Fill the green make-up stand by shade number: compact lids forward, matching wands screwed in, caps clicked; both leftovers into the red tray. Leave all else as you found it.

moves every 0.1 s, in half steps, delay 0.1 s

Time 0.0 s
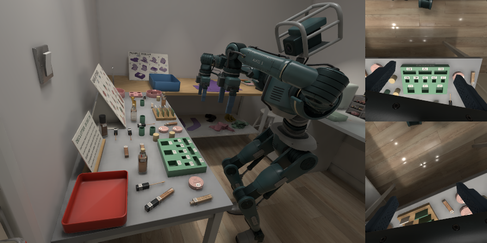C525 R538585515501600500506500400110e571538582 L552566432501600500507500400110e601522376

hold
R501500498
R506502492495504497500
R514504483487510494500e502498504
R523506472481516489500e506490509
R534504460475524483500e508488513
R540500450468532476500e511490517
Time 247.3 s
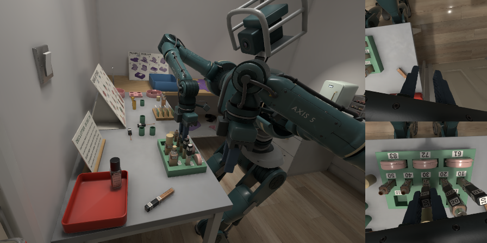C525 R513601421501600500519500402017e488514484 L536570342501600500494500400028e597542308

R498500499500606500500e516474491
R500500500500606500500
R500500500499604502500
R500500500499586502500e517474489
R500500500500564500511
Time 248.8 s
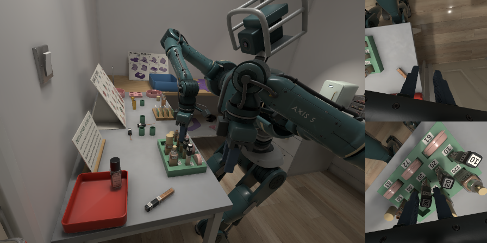C525 R513601421501600500493500400028e489512484 L536570342501600500494500400028e597542308

R500500500500396500500
R500502500500396500500e489522505
R500502500500396500500
R500500500500396500500
R500500500500396500500e491518506
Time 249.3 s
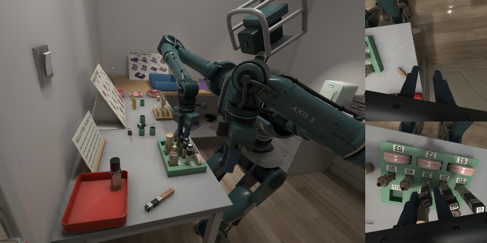C525 R513601421501600500578499438028e485518486 L536570342501600500494500400028e597542308

R500500500500398500500
R500500500500396500500
R500500500500396500500e493518503
R500500500500396500500
R500500500500396500500
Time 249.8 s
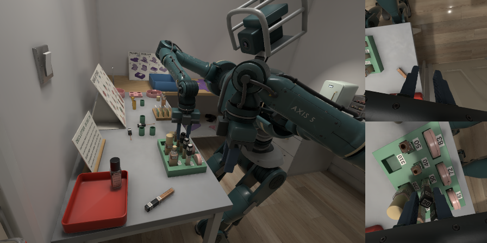C525 R513601421501600500592499538028e483523487 L536570342501600500494500400028e597542308

R500500500500396500500e496512502
R500500500500396500500
R500500500500396500500
R500502500500396500500e495512504
R500500500500396500500
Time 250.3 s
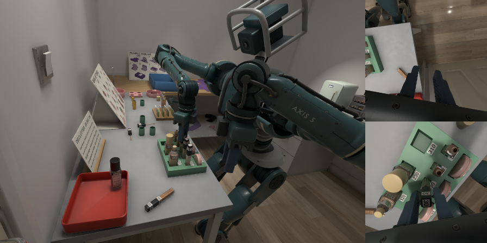C525 R513602421501600500530500595028e482527488 L536570342501600500494500400028e597542308

R500500500500396500500
R500500500500396500500e496512502
R500500500500398500500
R500500500500416500500
R500500500498438499485
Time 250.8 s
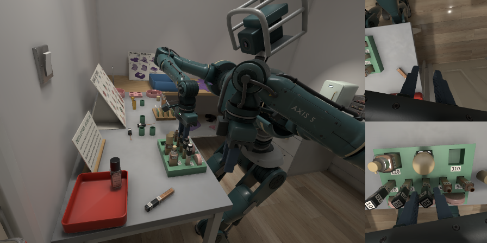C525 R513601421501600500442500582028e481531488 L536570342501600500494500400028e597542308

R500500500498464499500
hold
hold
hold
hold
R500500500500544500495e503488499
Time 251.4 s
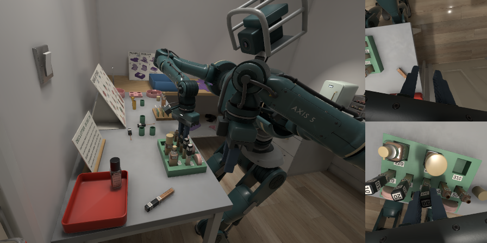C525 R513601421501600500430501572017e481532488 L536570342501600500494500400028e597542308

R500500500502588501500
R500500500502604501500
R500500500500606500500e504486498
R500500500500606500500
R500500500502604501500
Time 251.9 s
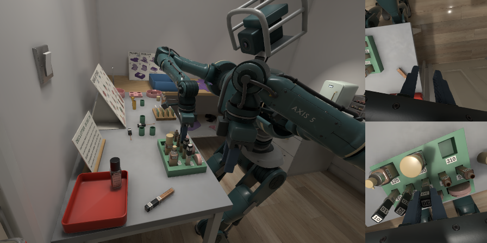C525 R513602421501600500514500599017e482528488 L536570342501600500494500400028e597542308

R500500500502604501500e505482496
R500500500500606500500
R500500500500606500500
R500500500500606500500e506484494
R500500500500604500500
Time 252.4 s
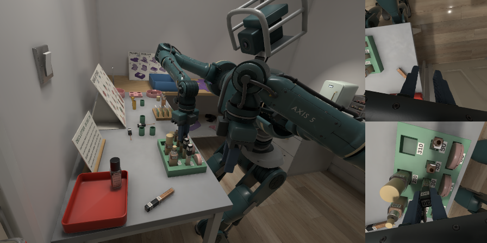C525 R513602421501600500586499552017e483524487 L536570342501600500494500400028e597542308

R500500500500604500500e508480496
R500500500501606498500
R500500500501606498500
R500500500500606500500e509478494
R500502500500600500500
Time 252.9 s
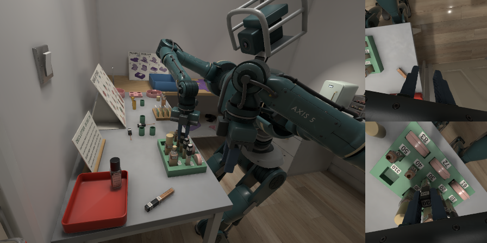C525 R513602421501600500586499449017e485519486 L536570342501600500494500400028e597542308

R500500500500584500500
R500500500500566500500
R500500500500550500500e508486496
R500500500500540500500
R500500500501538498500
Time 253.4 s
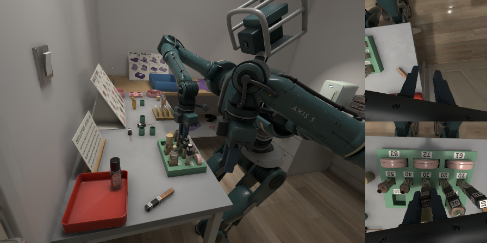C525 R513602421501600500543499410017e487515485 L536571342501600500494500400028e597542308

R500500500501538498500
R500500500500538500500
R500500500500536500500
R500500500500494500500
hold
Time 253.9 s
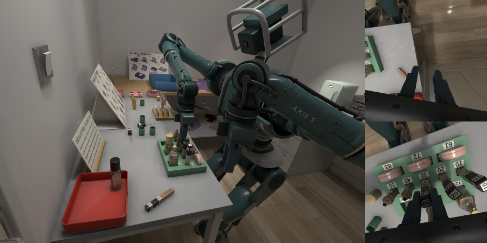C525 R513602421501600500517500402019e487514485 L536570342501600500494500400028e597542308

hold
hold
hold
R500500500500500500510
hold
hold
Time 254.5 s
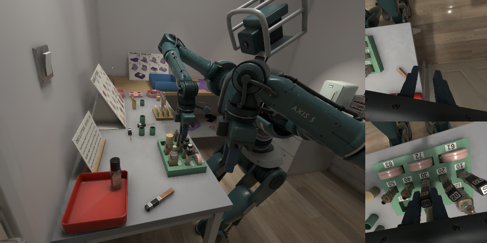C525 R513602421501600500526500403028e487515485 L536570342501600500494500400028e597542308

hold
R500496500
R500482500
R495464504
R480454523500498500500
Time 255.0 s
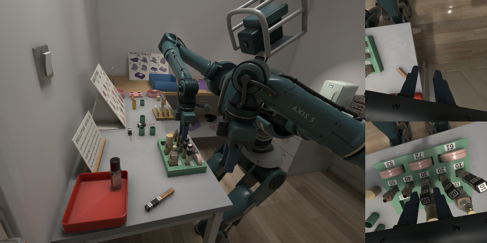C525 R512598421501600500526500403028e488513487 L536570342501600500494500400028e597542308

R461454544500496500495e505482568
R445466564500494500500e504492587
R436480575500492500500e505506597
R432490577500492500500
R431494579502492501500
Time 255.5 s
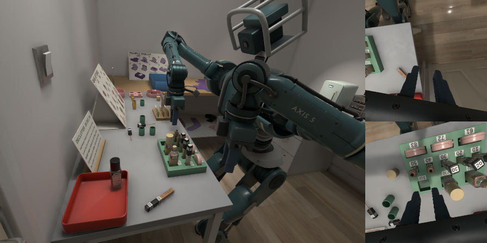C525 R495590440501600499532499405023e489513510 L536571342501600500494500400028e597542308

R431502579502492501500
R431510579502492501500
R433520578502492501500e518528570
R435526577500492500500e521528562
R435534572500494500500e518532553
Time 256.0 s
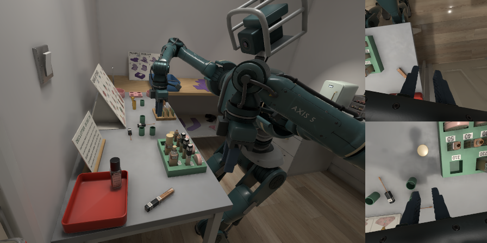C525 R477594461501600500539499408023e493521531 L536571342501600500494500400028e597542308

R436542570502494501500e514534543
R438548572502492501500e513534538
R440552568502492501500e511534531
R442554565500494500500e509532526
R447556561500494500500
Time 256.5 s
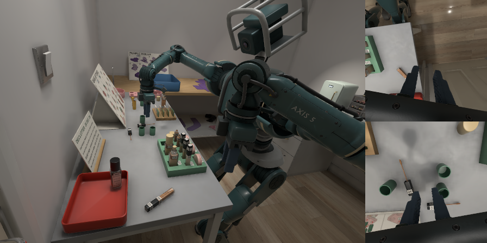C525 R460608479501600500545500411023e497530541 L536571342501600500494500400028e597542308

R466550540
R485542519e497532505
R494522506501500503500
R499508502
hold
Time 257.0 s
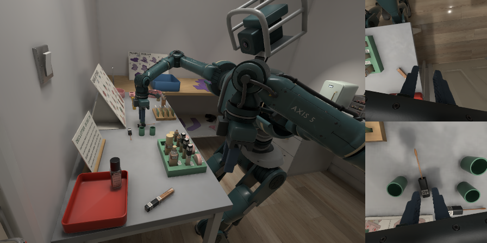C525 R457616484500600500546500411023e497536543 L536570342501600500494500400028e597542308

hold
R498506503500502500500
R496516507
R497526505500502500500
R499530502
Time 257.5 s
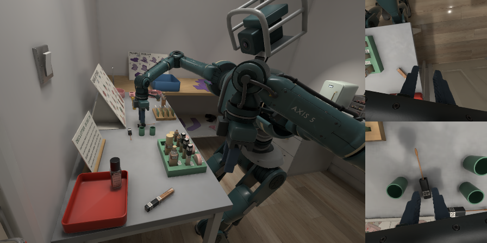C525 R456619484500600500545500411023e496538543 L536570342501600500494500400028e597542308

R500532500
R500530500
R500522500
R500512500
hold
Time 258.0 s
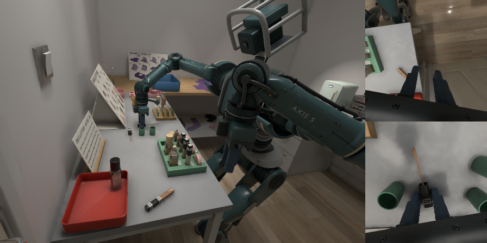C525 R457625484500600501545500411023e495540542 L536570342501600500494500400028e597542308

hold
R500500500500500500490
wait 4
R500500500500500500495
hold
hold
R500482500
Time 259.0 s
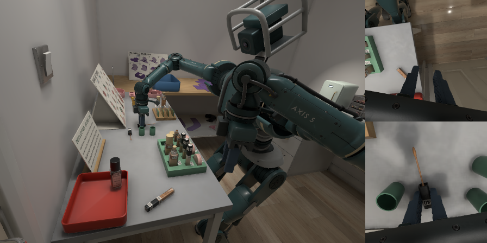C525 R457625484500600501545500411017e495540542 L536570342501600500494500400028e597542308

R501464496500498500500
R504446476500488500500
R508438455500478500500e488472478
R513446430501466498500e476472460
R517462413501456498500e467476445
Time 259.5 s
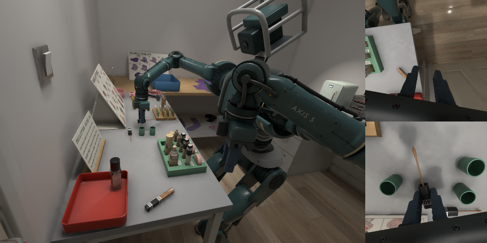C525 R458613478500600500555500416017e493535538 L536570342501600500494500400028e597542308

R520474405500450500500e466480436
R519478402498450499500e468484433
R519484402498450499500e468492426
R519490402500450500500e471492421
R519498402499450502500
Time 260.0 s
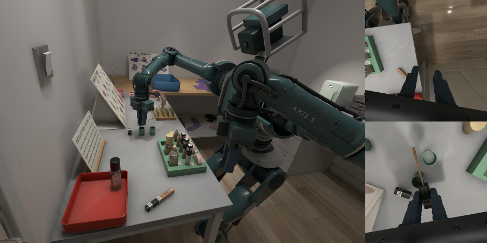C525 R464607449501600501589500454017e485531518 L536570342501600500494500400028e597542308

R517506410498454499500
R511520440498470499500
R506530473499486502500
R502522494
R501508498
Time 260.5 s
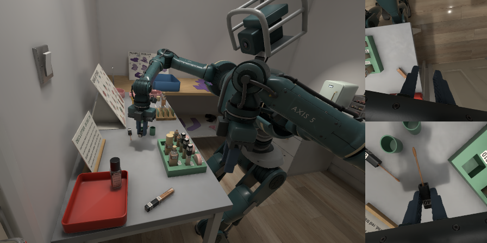C525 R467611435500600500597500477017e481534506 L536570342501600500494500400028e597542308

hold
R500500500
R499502502
R499512502
R500526500
R500546500498500499500e496520492
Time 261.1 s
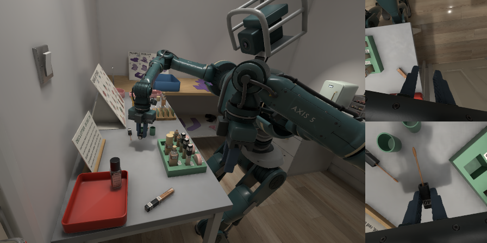C525 R467614435500600500597500477017e481536506 L536570342501600500494500400028e597542308

R499558502e495524489
R499552502
R500534500
R500516500
hold
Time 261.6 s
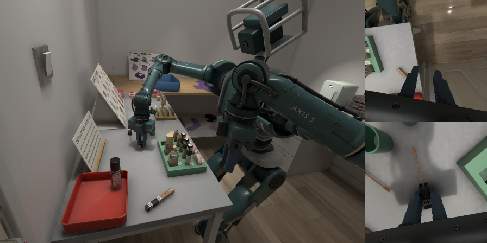C525 R467625435501600499597499477017e480541504 L536570342501600500494500400028e597542308

hold
R500500500
R500500500501500498510
hold
hold
hold
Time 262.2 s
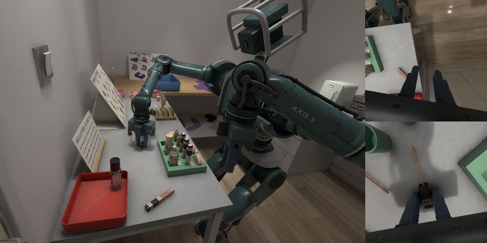C525 R467625435502600500597499477027e480541504 L536570342501600500494500400028e597542308

R500498500
R500482500
R500464500502500501500
R503450499514500497500
R503446499528500494496
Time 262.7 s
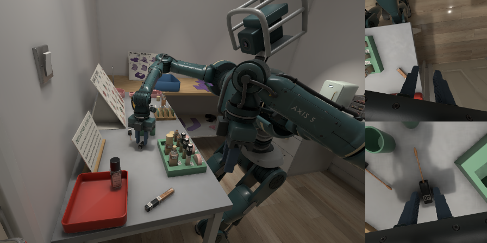C525 R467619435502600504597499477027e480537503 L536570343501600500494500400028e597542308

R504458498540498491500
R506474499548500489500
R506482499552500487500e509500393
R506486499548500489500e513508401
R504504498533500493500e512518428
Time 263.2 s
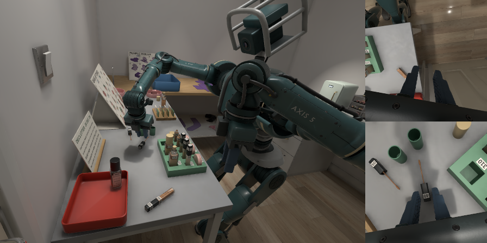C525 R468611435511589545597499477023e482536479 L536571342501600500494500400028e597542308

R503524499518500495500
R502522501
hold
hold
hold
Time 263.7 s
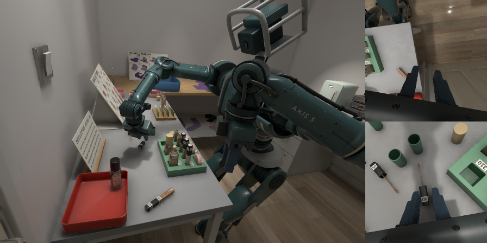C525 R469615435513585551597499477023e483539473 L536570342501600500494500400028e597542308

R490508501502500501500
R483516503
R489526502
R497530501499500502500
R500532500
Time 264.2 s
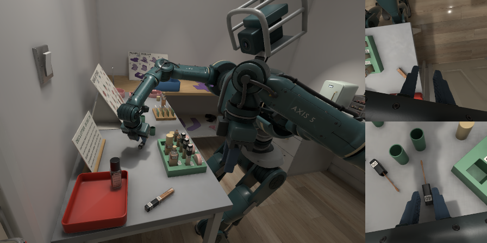C525 R467620435513585552597500477023e483543472 L536570342501600500494500400028e597542308

R500532500
R500522500
R500512500
hold
hold
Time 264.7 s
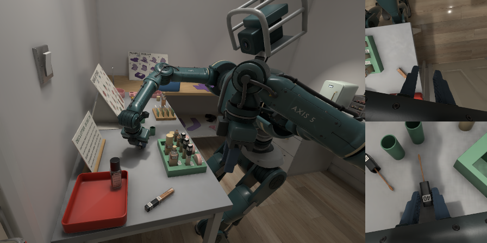C525 R467625435513585552597500477023e483546471 L536570342501600500494500400028e597542308

R500500500500500500490
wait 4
R500500500500500500495
hold
hold
R500482500
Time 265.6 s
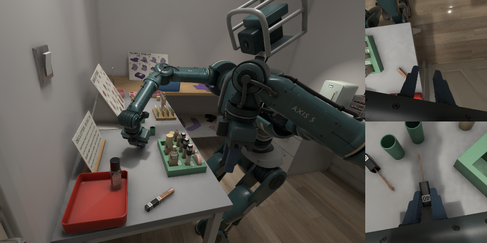C525 R467624435513585552597500477017e483546471 L536570342501600500494500400028e597542308

R501462498498500499500e500470507
R511444498487496498500
R526438498472490496500
R538444497458486494500
R545456494451484494500
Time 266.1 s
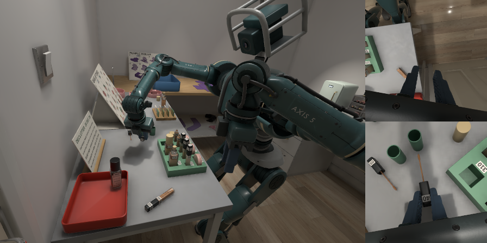C525 R473610435511594531599493486017e481535485 L536570342501600500494500400028e597542308

R548462493447482493500
R548462493445482492500e506488607
R550462493445482492500e512498604
R550460493445480492500e517510600
R550460493447480493500
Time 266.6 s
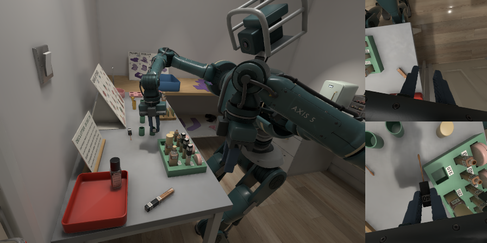C525 R486599433516597484599485509017e483532513 L536570342501600500494501400028e597542308

R550458493447482493500
R550456493446482491500
R551454496446480491500
R551454496447480493500
R551454496447482493500
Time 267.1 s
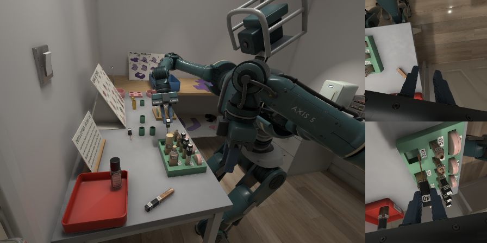C525 R498588432527580447595489531017e491542536 L536570342501600500494500400028e597542308

R553452497447482493500e541534558
R549456499450482493500
R534480499463488494500
R519506501478492497500
R507512500491496499500
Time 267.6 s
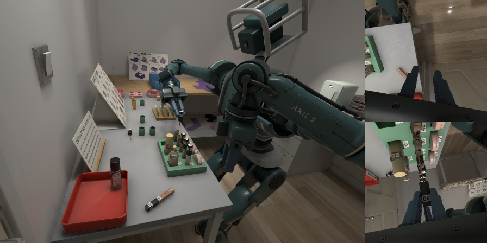C525 R509581431539553425589499545017e499550547 L536570342501600500494500400028e597542308

hold
hold
hold
R502502501
hold
R502506501
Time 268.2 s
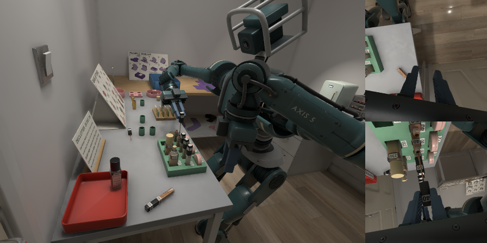C525 R509582431539553425589499545017e500551547 L536570342501600500494500400028e597542308

R500510500
R500510500
R500510500
R500512500
R500512500
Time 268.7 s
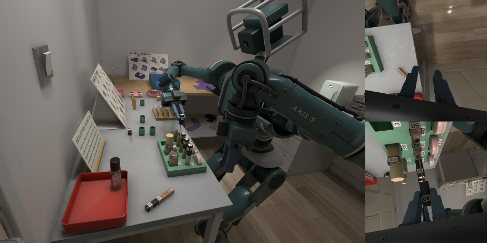C525 R509585432539553425589499545017e500552547 L536570342501600500494500400028e597542308

R500510500
R498510499
R498510499
R500512500
R502512501
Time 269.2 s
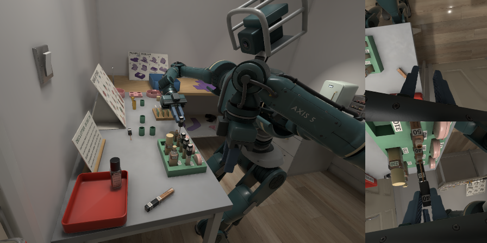C525 R509588431539553425589499545017e500553547 L536570342501600500494500400028e597542308

R502510501
R500510500
R500510500
R500510500
R500510500
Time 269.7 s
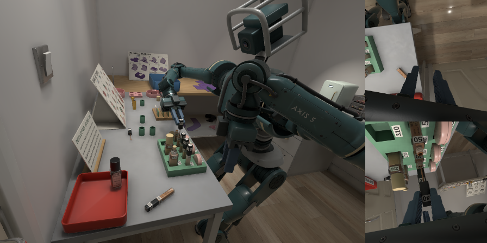C525 R509590432539553425589499545017e500555547 L536570342501600500494500400028e597542308

R500512500
R500512500
R498510499
R500510500
R500510500
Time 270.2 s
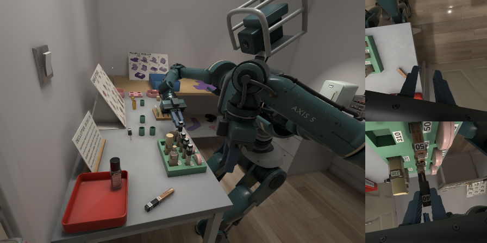C525 R509593431539553425589499545017e500556547 L536570342501600500494500400028e597542308

R500510500
R500512500
R500512500e498498499
R500510500
R498510499
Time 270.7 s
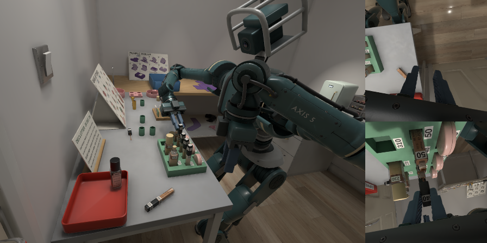C525 R509596431539553425589499545017e499556547 L536570342501600500494500400028e597542308

R500508500
hold
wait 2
R500502500
R500504500
R500506500
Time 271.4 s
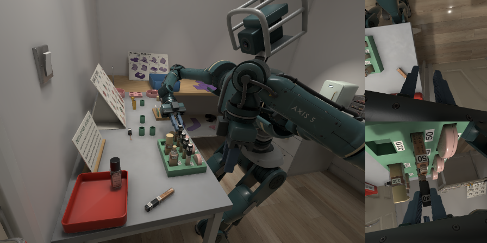C525 R509597431539553425589499545017e499557546 L536570342501600500494500400028e597542308

R500506500
R500506500
R499510502
hold
hold
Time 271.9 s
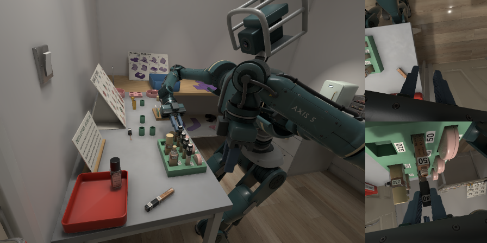C525 R509599432539553425589499545017e500558546 L536571342501600500494500400028e597542308

hold
hold
R500504500
R500506500500500500511
hold
hold
